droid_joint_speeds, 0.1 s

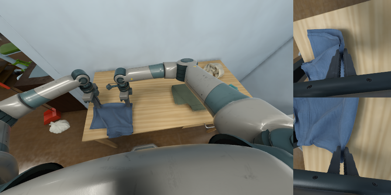R joints 70 8 -93 94 -102 85 3, 485 73 886, -15 1 -99, 98 -10 -15, 9. L joints 57 49 -74 109 74 -92 -37, 505 284 886, -15 1 -99, 99 -7 -15, 8. Torso joints 814. Base. Head -9 57. Camera 125 -8 1525, 53 -8 -84, -15 -99 0

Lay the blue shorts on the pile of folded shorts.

[0.00, -0.02, 0.00, -0.01, 0.01, 0.01, 0.01, 0.96, 0.00, 0.00, 0.00, -0.01, 0.00, 0.00, 0.00, 0.96, 0.000, 0.000, 0.000, 0.00, 0.00, 0.00]
